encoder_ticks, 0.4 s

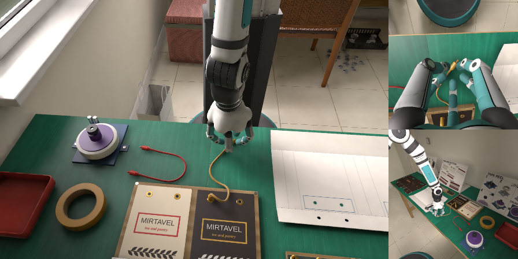R joints 18 59 108 12 21 -54, 468 -114 38, -10 11 -99, 90 43 -4, 30, tips 0 -23 147, 22 -7 147, 13 18 147, -14 18 146, -22 -7 147. Torso joints 854. Base. Camera 929 -216 615, -66 1 -76, 5 100 -3
2254,2714,3278,2179,2286,1431,30,0,-23,147,22,-7,147,13,18,147,-14,18,146,-22,-7,147,854,0,0,2048

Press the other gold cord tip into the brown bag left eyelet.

2253,2752,3262,2192,2263,1418,30,0,-23,147,22,-7,147,13,19,146,-14,19,146,-21,-7,147,854,0,0,2048
